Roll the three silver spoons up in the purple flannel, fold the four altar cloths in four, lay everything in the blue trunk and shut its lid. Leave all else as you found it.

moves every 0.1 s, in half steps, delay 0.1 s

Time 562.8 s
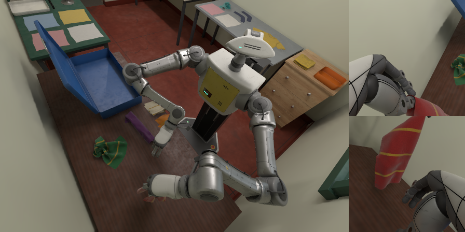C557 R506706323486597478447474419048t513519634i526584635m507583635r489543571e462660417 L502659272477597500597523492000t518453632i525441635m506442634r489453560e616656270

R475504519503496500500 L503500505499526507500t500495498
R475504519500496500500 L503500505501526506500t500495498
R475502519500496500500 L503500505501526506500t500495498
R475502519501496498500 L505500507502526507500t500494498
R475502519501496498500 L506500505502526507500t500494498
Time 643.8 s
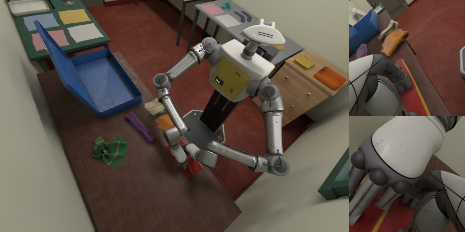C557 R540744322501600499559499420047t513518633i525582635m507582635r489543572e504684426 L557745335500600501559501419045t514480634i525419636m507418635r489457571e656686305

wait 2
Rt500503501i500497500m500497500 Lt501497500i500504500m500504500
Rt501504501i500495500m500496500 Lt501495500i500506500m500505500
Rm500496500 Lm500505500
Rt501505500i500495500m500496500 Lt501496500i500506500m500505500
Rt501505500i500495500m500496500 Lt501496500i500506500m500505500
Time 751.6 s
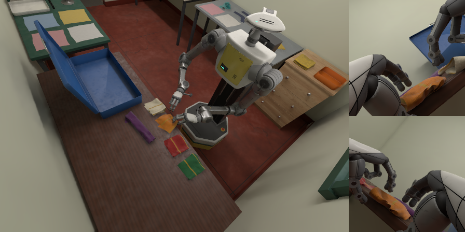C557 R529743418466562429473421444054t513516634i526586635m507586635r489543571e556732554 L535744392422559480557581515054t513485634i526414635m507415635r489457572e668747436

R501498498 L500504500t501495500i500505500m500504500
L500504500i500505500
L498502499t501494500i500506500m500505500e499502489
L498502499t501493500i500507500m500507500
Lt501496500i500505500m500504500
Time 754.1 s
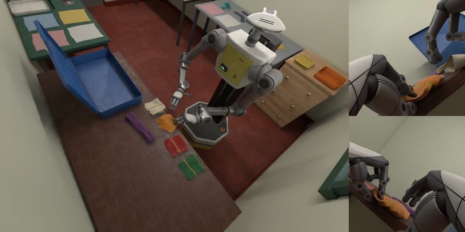C557 R529743418466562429473421444054t513516634i526586635m507586635r489543571e556732554 L534745392422559480557581515002t516465635i526447635m507447636r489457572e667747435

Lt502484496i498506498m499505497r500500497
Lt501487496m499506497r500500497
Lt501490497i498505498m500505498r500500497
Lt501492498i499505498m500504498r500500497
Lt501492498r500500497
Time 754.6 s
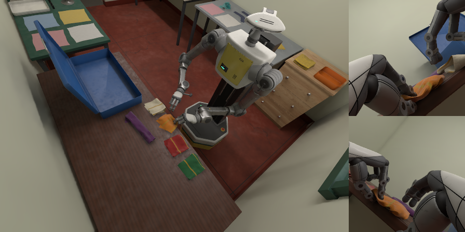C557 R529743418466562429473421444054t513516634i526586635m507586635r489543571e556732554 L534745392422559480557581515001t516463635i526446636m507445636r489457568e668747435

Lt501492498r500499497
hold
hold
R502494504 L500492500r500499499
R500488510500498500500 L500484500
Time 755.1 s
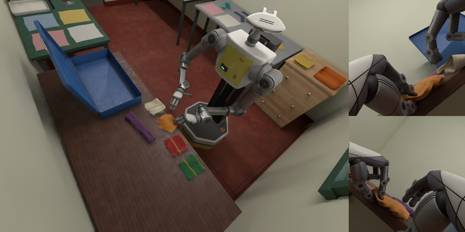C557 R529743418466562429473421444054t513516634i526586635m507586635r489543571e556732554 L534745392422559480557581515001t516463635i527447635m507445636r489456564e667748435

R499484512500496500500 L500478500
R500482510500496500500 L500476500t501491497e500502480
R498482509500496500500 L501474498502502501500t501490497e502502478
R495480506500496500500 L501474498t501492498e499500482
R493476505500496500500 L498468496500500500500
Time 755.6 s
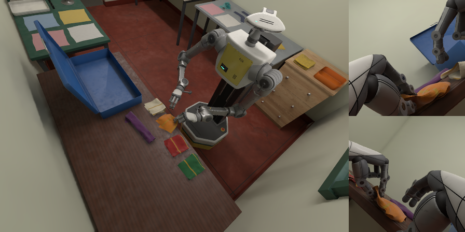C557 R528739421469562428475421443054t513516634i526586635m507586635r489543571e552729558 L533739392421559481557581515000t516463635i527447635m507446636r489455563e667748431

R493476505502496501500 L495464493500500497500
R492474501502496501500 L490458490501500496500
R490472500502494501500 L487456487502500494500
R488470499501494498500 L485454483502500494500
R487468500501496498500 L484452482501500493500
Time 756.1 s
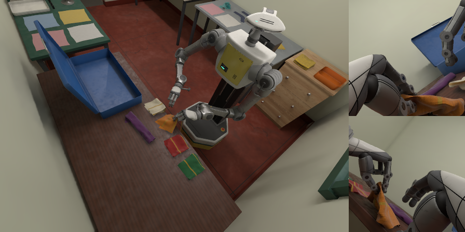C557 R525732421472563427478422441054t513516634i526586635m507586635r489543571e545723559 L530729389424562481560578516000t516463635i527447635m507446636r489455563e662748422

R487466497503496500500 L484450482501500493500e465494434
R487468497503494500500 L484450482502500494500e468490421
R488470496503494500500 L485448483502500494500e468484414
R488468496503494500500 L485448483502500494500e467478413
R485466496 L485448480501500493500e464472413
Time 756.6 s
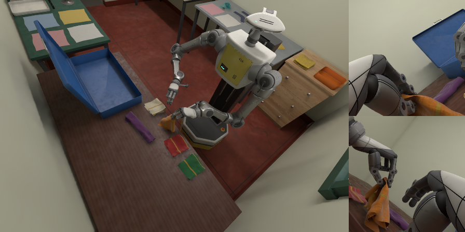C557 R521725421476565428480424438054t513516634i526586635m507586635r489543571e533714559 L526716384428567482565574517000t516463635i527447635m507446636r489455563e654744402

R482466494503496500500 L486446479501500493500e460470425
R483466492503494500500 L485444478502500494500e454470436
R481464492503492500500 L485442478502500494500e451468446
R481464492501494498500 L485440478502500494500e448466449
R480464490501494498500 L485440478501500493500
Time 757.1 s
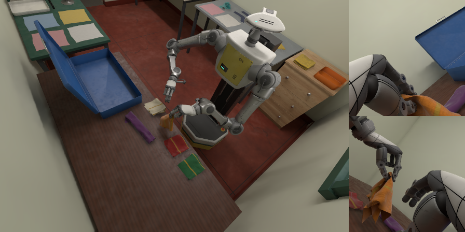C557 R516716419481566428483425436054t513516634i526586635m507586635r489543571e524703558 L521702379433572483570569518000t516463635i527447635m507446636r489455563e642736386

R480468490503494500500 L485444478501500493500
R480468490503494500500 L486444479502500494500
R481470488503494500500 L488448480502500494500
R484472488502494501500 L488450483502500494500
R486476489502494501500 L490454484501500496500
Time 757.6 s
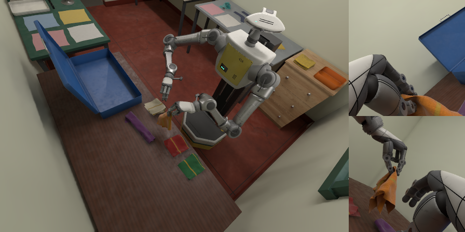C557 R511709416485568428486427433054t513516634i526586635m507586635r489543571e516694555 L517689373437576484574565519000t516463635i527447635m507446636r489455563e630727375

R486478489503494500500 L491458485501500496500
R486480489503494500500 L492460484501500496500
R486480489503494500500 L492460484501498496500
R486480489 L493462487
R486482489500496500500 L494462488501500498500
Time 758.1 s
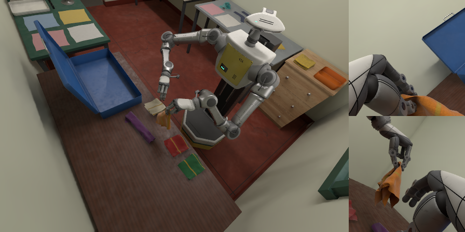C557 R506704413489570429489428431054t513516634i526586635m507586635r489543571e512687552 L514679370440579485576562520000t516463635i527447635m507446636r489455563e623718369

R487484490502494501500 L494464488501500496500
R487484487502494501500 L494466488
R487486487503494500500 L496468489501500498500
R490490490501494498500 L497472490501500498500
R494492495 L502480494
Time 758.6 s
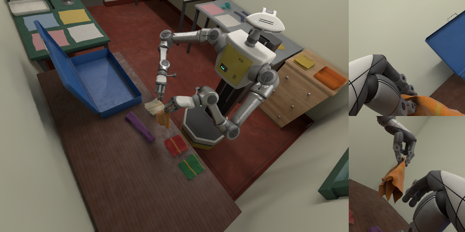C557 R502701410493571430493429430054t513516634i526586635m507586635r489543571e509684549 L512671367442581486578559520000t516463635i527447635m507446636r489455563e617711365

hold
hold
L502498501
hold
hold
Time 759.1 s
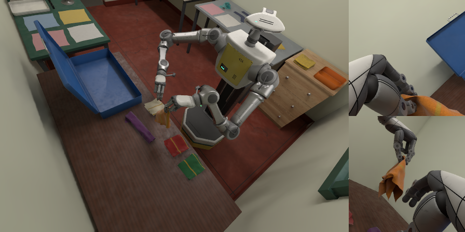C557 R502700410493571429493429430054t513516634i526586635m507586635r489543571e509684549 L512670366443581486578559520000t516463635i527447635m507446636r489455563e617710365

hold
R504500498
hold
hold
hold
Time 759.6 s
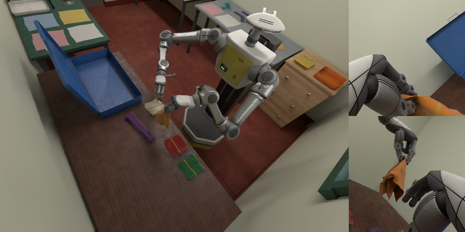C557 R502701409493571429493429430054t513516634i526586635m507586635r489543571e509684549 L512670366443581486578559520000t516463635i527447635m507446636r489455563e617710365

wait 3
R496492492496498489500m500499500 L503492500
R492488484490498477500t500501500i500499500m500498500 L503488500
R489488479488498470500t500505500i500498500 L503484500
R492488478486498469500t500501500i500499500 L503486500
R492486478486498469500t500502500i500499500m500499500 L503484500
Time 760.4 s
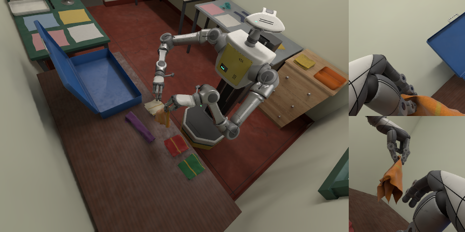C557 R500699406506566425482427434050t513518634i526585635m507585635r489543571e511692545 L512668366443581486578559520000t516463635i527447635m507446636r489455563e616709364

R492486478488500470500t500506499i500497500m500496499r500500498 L503484500
R492486478487500472500t500501500i500499500m500499500r500500501 L503482500
R492488478487500472500t500504500i500497500m500498500r500500499 L503484500
R492490478486498469500t500498500i500499500m500500501r500500501 L503484500
R492488478486498469500t500499500m500499500 L503484500
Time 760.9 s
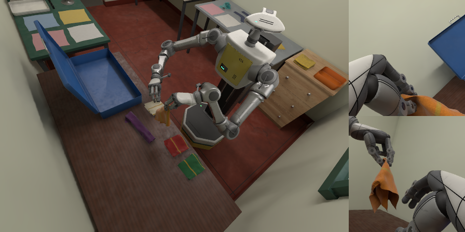C557 R498695400523553418463427442044t514522634i526582635m507582635r489543571e515702538 L512665366443581486578559520000t516463635i527447635m507446636r489455563e614706363

R492488478487500472500 L503484500
R492488478487500472500t500500501i500499500m500499500 L504484501
R493488479488498470500t500503500m500498500 L504484501
R492488478488500470500t500501500m500499500 L503484500
R493488477486500469500t500503500i500499500m500499500 L503484500
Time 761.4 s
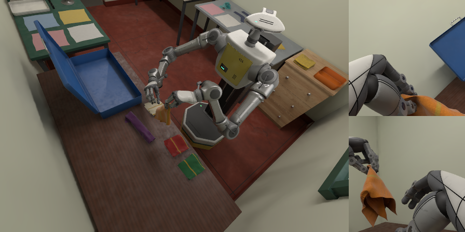C557 R496692394537535414444434450043t514522634i526581635m507580635r489543571e519709529 L512661366443581486578559520000t516463635i527447635m507446636r489455563e612704363

R495490478486498469500t500506499i500497500m500497499r500500498 L503484500
R495488478487498472500t500499500i500501500m500499500r500500501 L503484500
R495488478487500472500t500503500i500498500m500498500r500500499 L502484501
R493490477488500470500t500498500i500499500m500500501r500500501 L503484502
R493490479488500470500t500500501i500499500m500499500 L504484501
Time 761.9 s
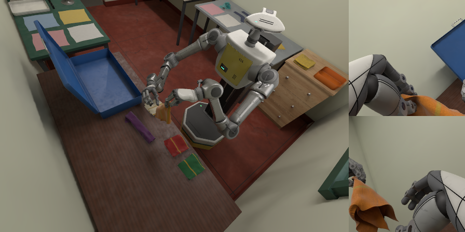C557 R494689388545513411428446456038t514525634i526579635m507578635r489543571e524716520 L512657366443581486578559520000t516463635i527447635m507446636r489455563e610701362

R495488478488498470500t500501500 L503484500
R495490478488498470500t500506499i500498500m500497499r500500499 L502484501
R496488476488500470500t500501500m500499500r499500500e530524449 L502484501
R495490478487500472500t500503500i500499500m500499500r500500499e530522452 L503484500
R498492486491500483500t500497500i500499500r500500501e519512469
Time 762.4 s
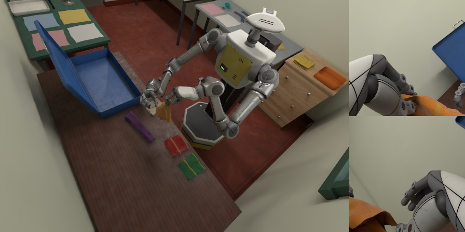C557 R492685382547490412416463460033t515527634i526577635m507577635r489543571e530721509 L512654366443581486578559520000t516463635i527447635m507446636r489455563e609698361

Rt500498500e507504485
hold
hold
hold
hold
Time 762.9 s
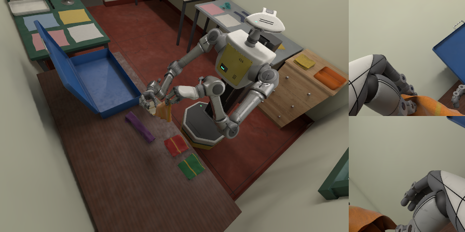C557 R491685381546485412414466461035t514525634i526576635m507576635r489543572e531722508 L512653366443581486578559520000t516463635i527447635m507446636r489455563e609698361

hold
R503496502
hold
hold
R502498501
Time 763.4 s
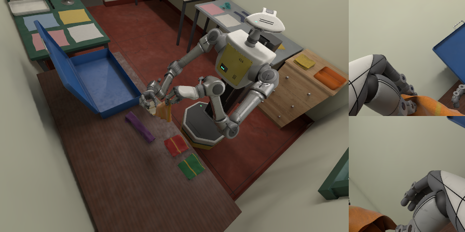C557 R492684381546485412414466461035t514525634i526576635m507576635r489543572e531722508 L512653366443581486578559520000t516463635i527447635m507446636r489455563e609698361

hold
hold
hold
hold
hold
hold
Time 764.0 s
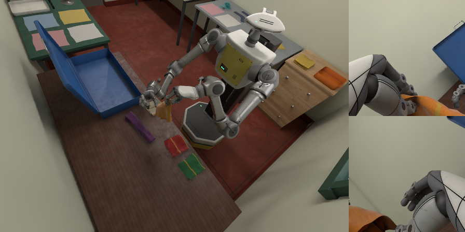C557 R491684381546485412414466461035t514525634i526576635m507576635r489543572e531722508 L512653366443581486578559520000t516463635i527447635m507446636r489455563e609698361

hold
R505498494t500501500
R507496485t500506499i500498500m500498500r500500498
R508496481501500498500t500502500r500500499
R508496483t500503500i500499500
R508498486t500498500r500500501
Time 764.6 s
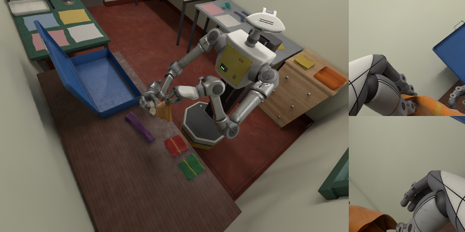C557 R492684377546485412414467460030t515528634i526574635m507575635r489543570e531721505 L512653366443581486578559520000t516463635i527447635m507446636r489455563e609698361

R510496485t500499500
R510496485498500499500t500504500i500498500m500498500r500500499
R510496485t500500501i500500501m500499500r500500501
R510496485t499500500i500500501
R512494484t500505499i500497499m500497499r500500499
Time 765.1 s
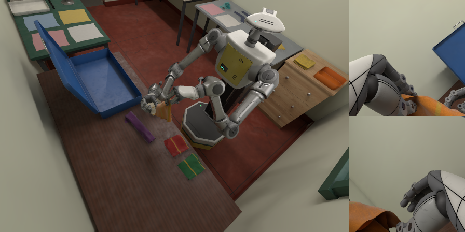C557 R494684373546485413414467461029t515529634i526574636m507573635r489543572e532722501 L512653366443581486578559520000t516463635i527447635m507446636r489455563e609698361

R512494484t500501500i500498499m500501500r500501500
R511494486t500504499i500497499m500499500r500500499
R511496486t500498501i500500501m500500501r500500501
R511496486t500501500
Rt500506499i500498499m500497499r500500498
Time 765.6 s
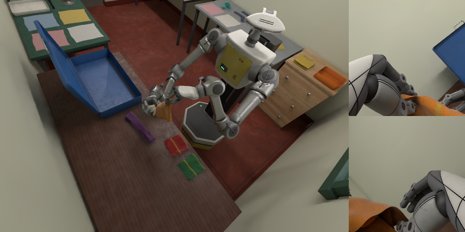C557 R497683369546485413414467461025t515531634i526572636m507572635r489543571e534722497 L512653366443581486578559520000t516463635i527447635m507446636r489455563e609698361

Rt500499500i500500499m500499500r500500501
Ri500501500r500500501
Rm500501501r500500501
hold
hold
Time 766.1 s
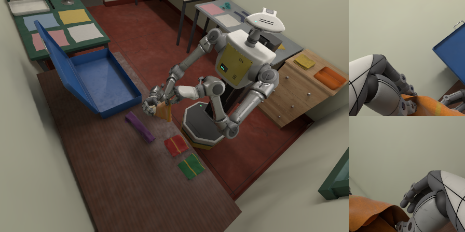C557 R497683368546485412414467461025t515530634i526572635m507572636r489544571e534722497 L512653366443581486578559520000t516463635i527447635m507446636r489455563e609698361

hold
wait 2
Rt501503500i500497500m500496500
Rt501505500i500495500m500494500
Ri500495500
Rt501504500i500495500m500494500
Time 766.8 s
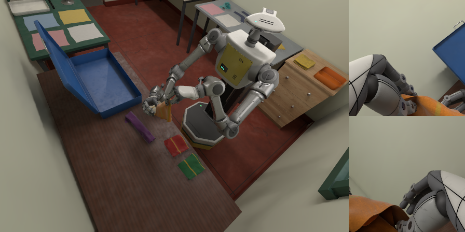C557 R497683368546485412414467461017t516534634i526568635m507566636r489544571e534722497 L512653366443581486578559520000t516463635i527447635m507446636r489455563e609698361

Rt501503500i500495500m500494500
Rt501503500i500495500m500494500
Rt501503501i500495500m500494500
Rt501503501i500495500m500494500
Rt501504500i500494500m500494500
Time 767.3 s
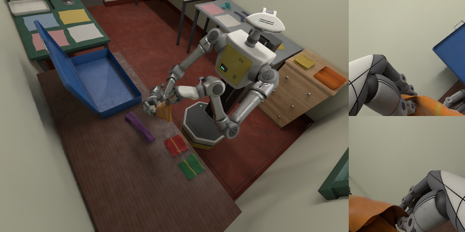C557 R497683368546485412414467461004t517539635i526560636m507557636r489544571e534722497 L512653366443581486578559520000t516463635i527447635m507446636r489455563e609698361

Rt501506500i500494500m500498500
Rt501506500i500494500m500496500
Rt501506500i500494499m500496499
Rt501507499m500497498
Rt502511497i498495499m499494497r500500499
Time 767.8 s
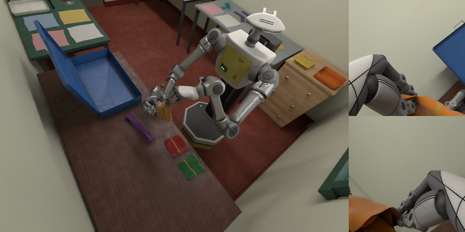C557 R497683368546485412414467461000t517541636i527554636m507555637r489544571e534722497 L512653366443581486578559520000t516463635i527447635m507446636r489455563e609698361

Rt502516495i497493498m499491496r500500497
Rt502519493i497491496m499490495r500500497
Rt502519494i497491497r500500497
Rt502518494r500500497
Rt502517494r500500497
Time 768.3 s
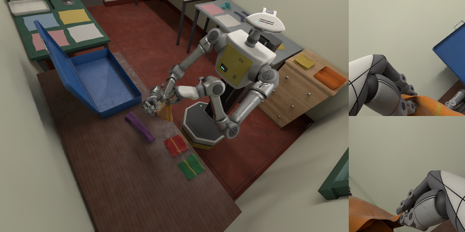C557 R497683368546485412414467461000t517543636i526555636m507553636r489544567e534722497 L512653366443581486578559520000t516463635i527447635m507446636r489455563e609698361

Rt502517494r500500497
Rt502518494r500501497
Rt502518494r500501497
Rt502518494r500501497
Rt502518494r500501498
